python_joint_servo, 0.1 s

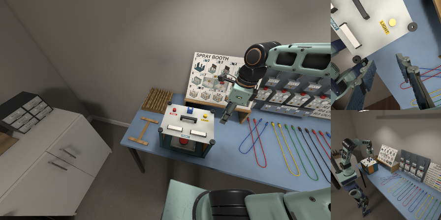R joints 76 36 95 117 -38 70 -41, 406 -20 296, 0 1 -100, 97 -26 0, 51. Torso joints 438. Base. Head 15 49. Camera -5 155 732, 64 18 -75, 27 -96 0
arm.servo_j([1.329, 0.623, 1.650, 2.045, -0.657, 1.229, -0.720])
arm.gripper.move(0.051)
torso.move(0.438)
base.move(0.000, 0.000, 0.000)
head.move(0.269, 0.848)

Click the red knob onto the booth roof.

arm.servo_j([1.456, 0.627, 1.651, 2.035, -0.665, 1.249, -0.727])
